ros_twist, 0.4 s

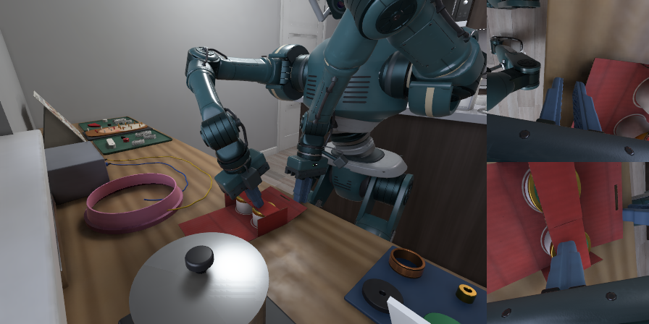R 396 -14 841, -42 6 -91, -90 12 42, 0. L 251 8 799, 16 -2 -99, 98 -13 16, 14. Base. Camera 744 344 1147, -60 -70 -38, -75 66 -3

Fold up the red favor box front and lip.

right_twist: {linear: {x: 0.000, y: 0.000, z: 0.000}, angular: {x: 0.00, y: 0.00, z: 0.00}}
right_gripper: {position: 0.004}
left_twist: {linear: {x: 0.045, y: -0.006, z: 0.074}, angular: {x: -0.06, y: -0.49, z: 0.00}}
left_gripper: {position: 0.014}
cmd_vel: {linear: {x: 0.000, y: 0.000}, angular: {z: 0.000}}
